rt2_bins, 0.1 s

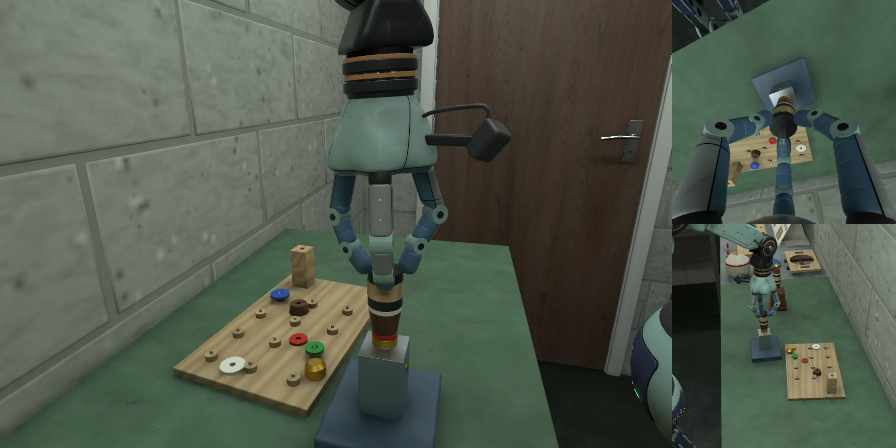R 298 329 1040, -3 -2 -100, 55 83 -4, 29, tips 0 -23 146, 19 11 146, -20 11 146. Base. Camera 133 633 1190, 56 -77 -30, -82 -58 -2

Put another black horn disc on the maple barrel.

0 128 128 128 128 128 128 193 128 126 128 129 129 128 127 129 128 128 128 128
